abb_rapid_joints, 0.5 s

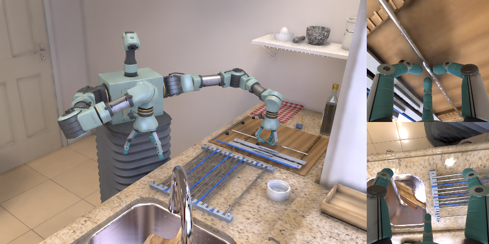R joints 96 29 -70 110 -130 140 134, 428 -107 439, -1 0 -100, 22 97 0, 142, tips 0 -82 147, 71 41 147, -71 41 147. L joints 114 83 -122 86 -117 98 85, 388 599 269, 0 0 -100, -39 92 0, 23, tips 0 20 133, 17 -10 132, -17 -10 133. Torso joints 370. Base. Camera 1557 -613 1128, -78 47 -42, 50 86 2
T_ROB_R: MoveAbsJ [96.2,28.5,-70.4,110.0,-130.3,139.9,133.7], vmax, fine, tool0;
T_ROB_R: g_MoveTo 142.1;
T_ROB_R: Set_thumb [0.0,-81.8,146.7];
T_ROB_R: Set_index [70.7,40.8,146.7];
T_ROB_R: Set_middle [-70.7,40.8,146.7];
T_ROB_L: MoveAbsJ [113.6,83.3,-122.0,86.1,-116.5,98.1,84.9], vmax, fine, tool0;
T_ROB_L: g_MoveTo 23.3;
T_ROB_L: Set_thumb [0.0,19.7,132.8];
T_ROB_L: Set_index [17.0,-10.1,132.5];
T_ROB_L: Set_middle [-16.7,-9.8,132.5];
Set_torso [369.7];
Set_base [0.0,0.0,0.0];

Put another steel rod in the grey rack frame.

T_ROB_R: Set_index [70.7,40.8,146.8];
T_ROB_L: MoveAbsJ [113.3,83.3,-122.0,86.3,-116.4,97.6,85.2], vmax, fine, tool0;
T_ROB_L: g_MoveTo 14.6;
T_ROB_L: Set_thumb [0.0,14.7,132.8];
T_ROB_L: Set_index [13.0,-7.1,132.5];
T_ROB_L: Set_middle [-12.7,-6.8,132.5];
Set_base [0.1,0.0,0.0];
